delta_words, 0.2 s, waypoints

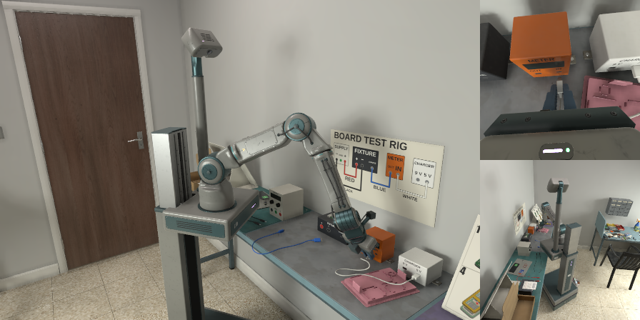R 449 658 1043, 50 81 31, 53 0 -85, 11. Base. Camera 701, -1 26 97, 100 4 0

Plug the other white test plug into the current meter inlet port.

R right 16 away 10 cw 1 close 5 B500500500
